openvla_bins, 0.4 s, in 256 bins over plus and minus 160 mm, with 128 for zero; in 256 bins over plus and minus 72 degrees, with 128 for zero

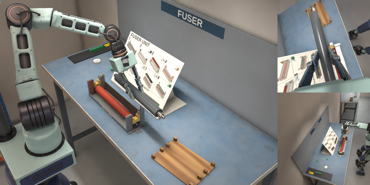R -13 -2 1357, 35 85 39, -81 48 -33, 38. Base. Camera 1013, -2 -79 -61

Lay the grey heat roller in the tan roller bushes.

77 108 174 132 128 123 56 128 128 128
